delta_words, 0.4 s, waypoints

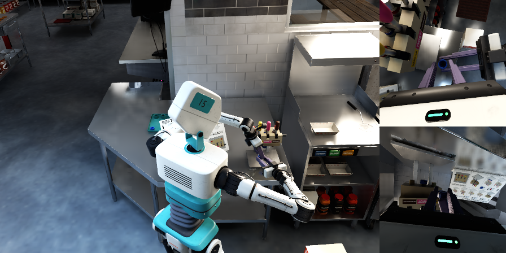R 375 1275 1511, -33 17 93, -94 0 -34, 30. L 369 1247 1514, 38 92 14, 34 0 -94, 40. Base. Camera 1397, -2 56 83, 100 4 0

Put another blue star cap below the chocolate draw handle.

R right 20 down 8 away 16 ccw 2 close 29 L left 27 up 51 near 1 ccw 1 B500500500
